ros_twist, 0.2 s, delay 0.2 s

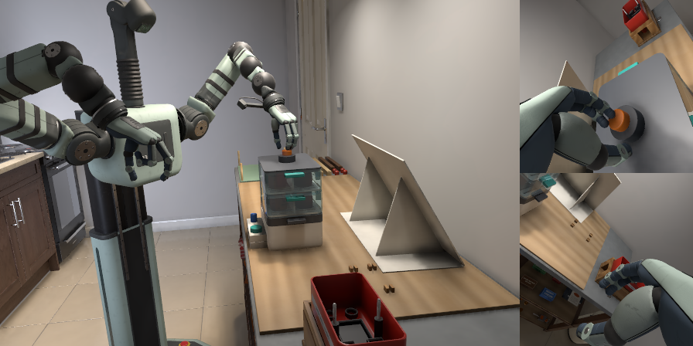R 472 -294 296, 1 0 -100, 87 49 1, 49, tips 13 8 104, 20 70 105, 6 70 105, -9 33 55. L 482 167 276, 3 -2 -100, -95 32 -4, 33, tips 13 -16 104, 20 -63 104, 5 -61 104, -8 -34 55. Base. Camera 1087 -754 462, -59 78 -23, 80 59 -6

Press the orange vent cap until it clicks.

right_twist: {linear: {x: 0.002, y: 0.000, z: -0.001}, angular: {x: 0.00, y: 0.00, z: 0.00}}
right_gripper: {position: 0.049}
right_thumb: {thumb_x: 0.000, thumb_y: 0.000, thumb_z: 0.000}
right_index: {index_x: 0.000, index_y: 0.000, index_z: 0.000}
right_middle: {middle_x: 0.000, middle_y: 0.000, middle_z: 0.000}
right_ring: {ring_x: 0.000, ring_y: 0.000, ring_z: 0.000}
left_twist: {linear: {x: 0.002, y: 0.001, z: 0.023}, angular: {x: 0.02, y: -0.02, z: 0.00}}
left_gripper: {position: 0.037}
left_thumb: {thumb_x: 0.000, thumb_y: 0.000, thumb_z: 0.000}
left_index: {index_x: -0.001, index_y: 0.005, index_z: 0.002}
left_middle: {middle_x: 0.002, middle_y: -0.006, middle_z: 0.002}
left_ring: {ring_x: 0.000, ring_y: 0.000, ring_z: 0.000}
cmd_vel: {linear: {x: 0.000, y: 0.000}, angular: {z: 0.00}}
